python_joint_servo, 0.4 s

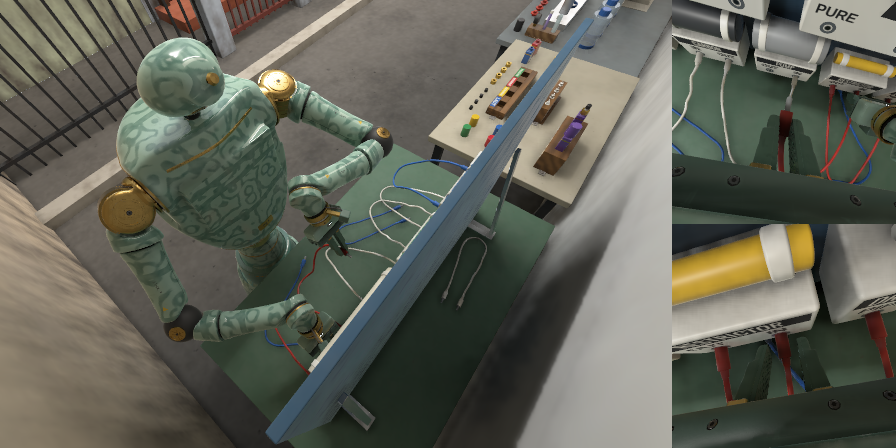R joints 37 25 -57 90 40 -83 78, 528 -145 858, 52 0 -86, -1 -100 -1, 30. L joints 72 24 -80 126 93 -133 141, 409 58 1065, 50 0 -87, 0 -100 0, 12. Torso joints 415. Base. Camera 679 -224 1859, -36 36 -86, 77 63 -6
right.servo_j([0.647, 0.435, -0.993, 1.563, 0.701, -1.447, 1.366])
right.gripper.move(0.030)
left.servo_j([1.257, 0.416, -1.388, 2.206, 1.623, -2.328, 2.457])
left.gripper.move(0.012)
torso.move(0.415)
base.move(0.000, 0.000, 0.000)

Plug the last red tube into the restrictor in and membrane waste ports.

right.servo_j([0.630, 0.480, -0.959, 1.709, 0.777, -1.592, 1.423])
left.servo_j([1.259, 0.376, -1.375, 2.164, 1.633, -2.343, 2.453])
left.gripper.move(0.000)
